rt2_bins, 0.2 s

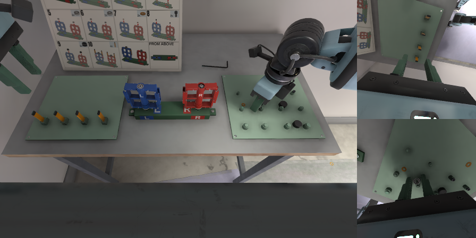R 488 -240 13, 0 0 -100, 70 -71 0, 25. L 448 324 165, 0 1 -100, -100 0 0, 45. Base. Head 0 60. Camera 190 0 441, 50 0 -87, 0 -100 0

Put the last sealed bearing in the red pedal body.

0 128 128 128 128 128 126 228 128 128 128 128 128 128 151 128 128 128 128 128
